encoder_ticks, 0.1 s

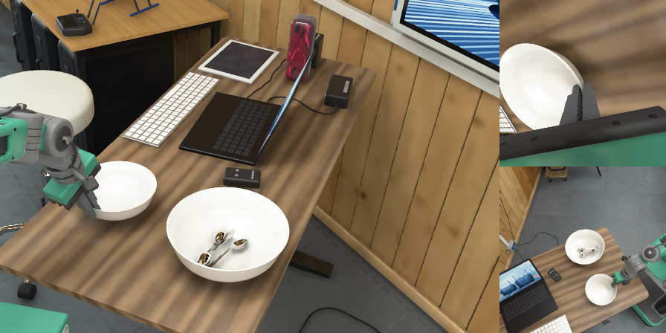R joints -83 -32 51 102 5 39 97, 136 425 55, 11 34 -94, -29 -89 -35, 4. Torso joints 497. Camera 565 -477 908, -9 80 -60, 98 16 7
1103,1683,2626,3204,2104,2494,3157,4,497

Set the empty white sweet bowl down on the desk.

1101,1682,2633,3211,2103,2475,3159,0,497
